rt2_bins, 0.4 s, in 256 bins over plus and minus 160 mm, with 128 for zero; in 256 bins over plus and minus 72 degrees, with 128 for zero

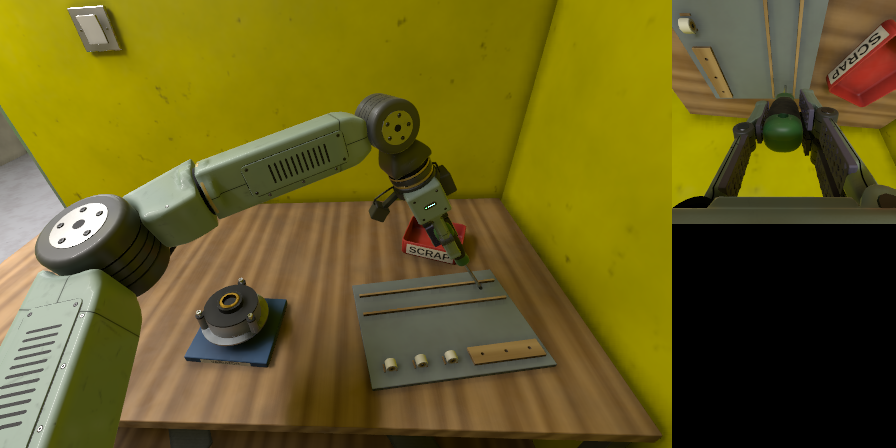R 825 -183 150, 20 -42 -88, 91 42 0, 32. Base. Camera 359 -165 511, 75 30 -58, 33 -94 -6

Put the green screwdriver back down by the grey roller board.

0 121 143 112 138 133 128 191 128 128 128
